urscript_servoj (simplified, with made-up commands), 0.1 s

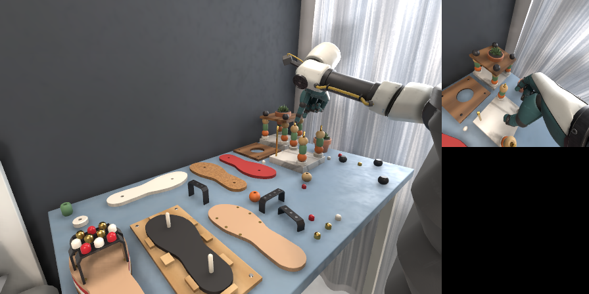R joints 18 20 88 -14 -82 83, 516 -452 167, 30 5 -95, 17 -98 0, 42, tips 15 8 125, 15 85 125, 6 44 74, -10 40 66, -22 39 59. Torso joints 439. Base. Camera 133 293 346, 69 -64 -33, -69 -72 -4
servoj([0.3104, 0.3435, 1.5300, -0.2475, -1.4302, 1.4483])
rq_move(144)
set_thumb([0.015, 0.008, 0.125])
set_index([0.015, 0.085, 0.125])
set_middle([0.006, 0.044, 0.074])
set_ring([-0.010, 0.040, 0.066])
set_little([-0.022, 0.039, 0.059])
set_torso([0.439])
set_base([0.000, 0.000, 0.0000])

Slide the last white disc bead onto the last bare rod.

servoj([0.3117, 0.3430, 1.5282, -0.2476, -1.4307, 1.4489])
set_thumb([0.015, 0.007, 0.125])
set_ring([-0.010, 0.040, 0.065])
set_little([-0.021, 0.039, 0.059])
set_base([0.000, 0.000, 0.0050])
